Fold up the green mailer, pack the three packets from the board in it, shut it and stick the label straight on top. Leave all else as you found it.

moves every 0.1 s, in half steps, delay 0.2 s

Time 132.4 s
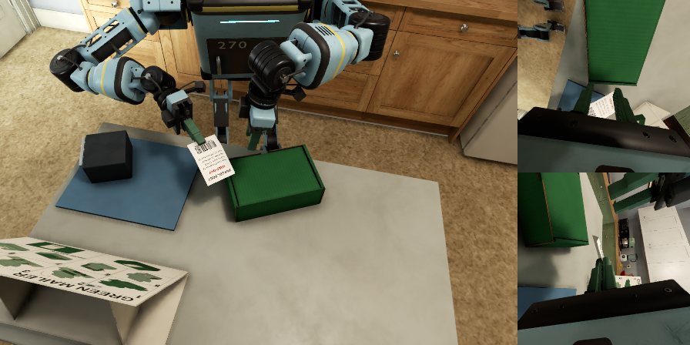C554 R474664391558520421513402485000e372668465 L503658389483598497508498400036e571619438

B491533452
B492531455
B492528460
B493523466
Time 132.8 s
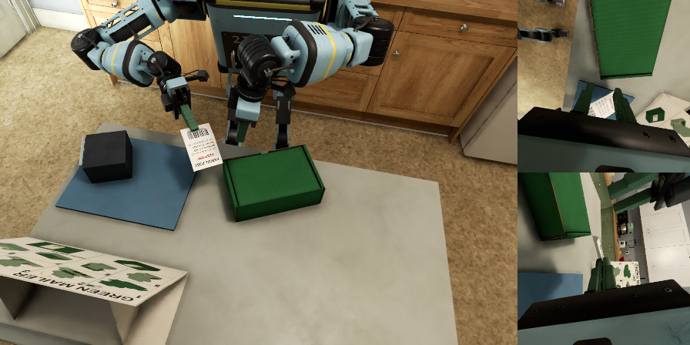C554 R469664402545520413510402483000e379668490 L497658395482598499492498400036e571619433

B495518473
B496513481
B498508490
hold
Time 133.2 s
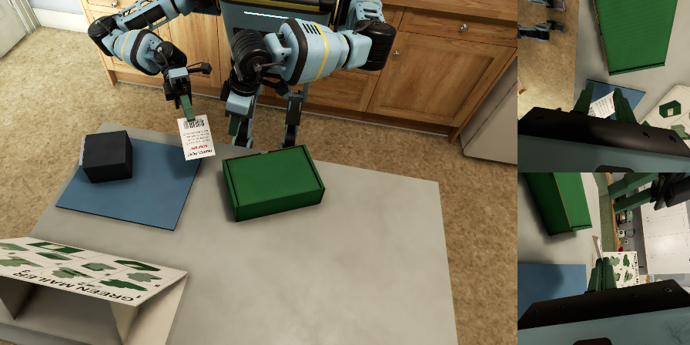C554 R466664410535520409508402482000e386668507 L493658400482598501482498402036e571619429

hold
hold
hold
hold
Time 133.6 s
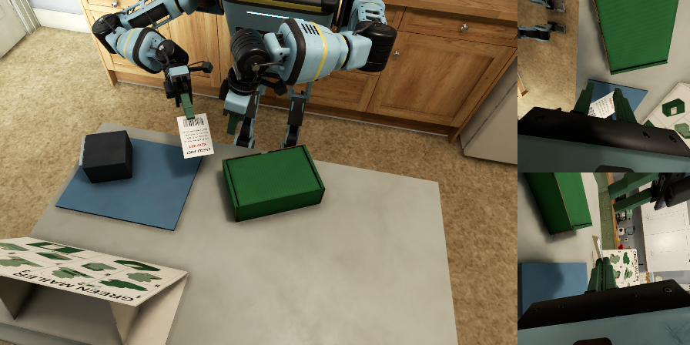C554 R465664410534520408508402482000e388668510 L492658400482598501480498402036e572619429

hold
hold
hold
R538504486 L519500484500488500500
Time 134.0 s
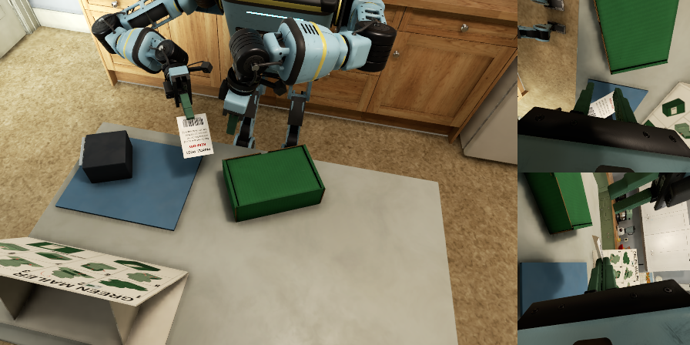C554 R465664410534520408508402482000e388668510 L492658400482598501480498402036e571619429

R575508470 L540500467500474500500
R591510463e565546413 L549502459500470500500
R590510465e567536419 L547500459500470500500
R586510467502502499500e572534425 L543498461500470500500
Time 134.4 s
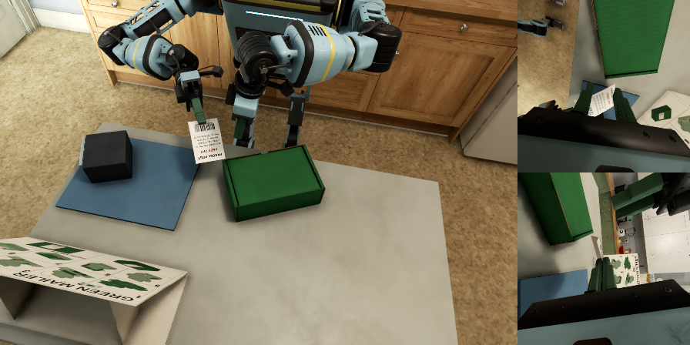C554 R473665407534520408508402482000e393674501 L496658397482598500489498401036e575619428

R584508468e576530432 L544498463499470498500
R586508467e578524440 L546500462499470498500
R588510466e578520445 L542502464500472500500
R588512466e580516450 L524500477498482501500
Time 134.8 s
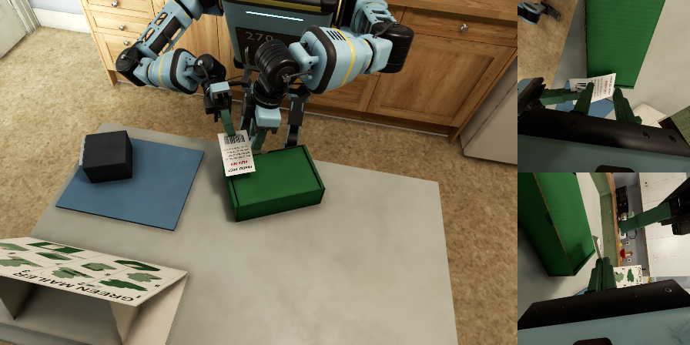C554 R493667400533521408507402481000e409681484 L506658388483598496512498401036e581618428

R579510471e575512457 L507500492
R548504484e546506476
R515502495e514502493
hold
